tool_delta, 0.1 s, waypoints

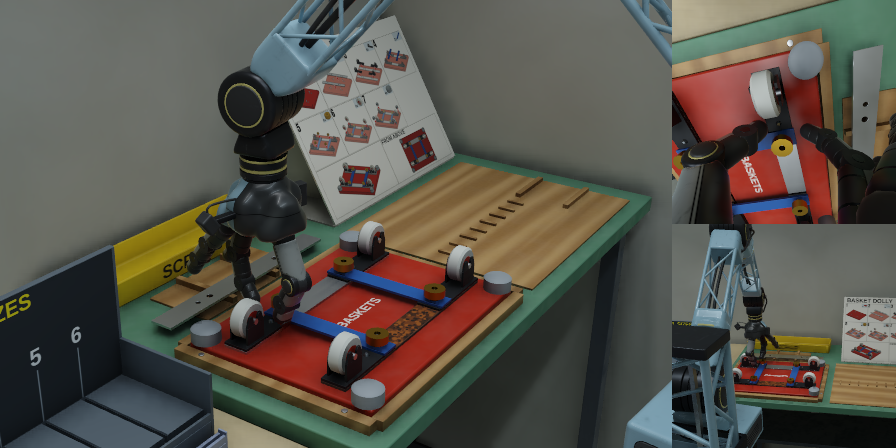R -86 635 1190, 0 100 0, -65 0 76, 41, tips 0 -33 176, 30 125 157, 0 31 178, -30 125 157. Base. Camera 695, 0 40 91, 100 -1 0

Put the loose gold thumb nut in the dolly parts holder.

R482499499497499558491t500505500m500494500 B500500500
